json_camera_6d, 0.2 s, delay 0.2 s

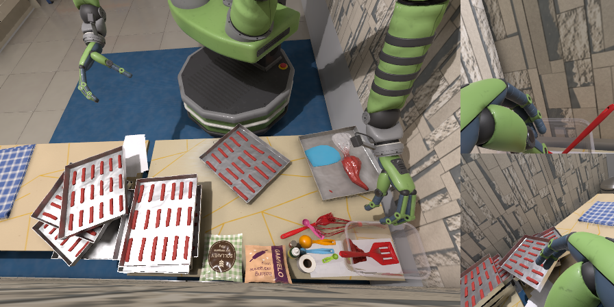R -405 -230 781, 61 77 19, -74 64 -22, 118, tips 15 -28 141, 23 110 144, 6 110 144. L 386 153 598, -10 86 50, -38 -49 78, 35, tips 15 -16 147, 23 -66 144, 6 -66 144. Camera 1117, -9 -49 -87
{"right": {"position": [-0.405, -0.230, 0.781], "rotation": [0.285, 0.004, -0.958, -0.737, 0.640, -0.217], "gripper": 0.118, "thumb": [0.015, -0.028, 0.141], "index": [0.023, 0.110, 0.144], "middle": [0.006, 0.110, 0.144]}, "left": {"position": [0.386, 0.153, 0.598], "rotation": [-0.921, 0.111, -0.374, -0.378, -0.493, 0.784], "gripper": 0.035, "thumb": [0.015, -0.016, 0.147], "index": [0.023, -0.066, 0.144], "middle": [0.006, -0.066, 0.144]}}

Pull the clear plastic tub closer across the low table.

{"right": {"position": [-0.405, -0.230, 0.781], "rotation": [0.285, 0.003, -0.958, -0.738, 0.639, -0.218], "gripper": 0.118, "thumb": [0.015, -0.028, 0.141], "index": [0.023, 0.110, 0.144], "middle": [0.006, 0.110, 0.144]}, "left": {"position": [0.393, 0.153, 0.607], "rotation": [-1.000, 0.029, -0.010, -0.024, -0.549, 0.835], "gripper": 0.035, "thumb": [0.015, -0.016, 0.147], "index": [0.023, -0.066, 0.144], "middle": [0.006, -0.066, 0.143]}}
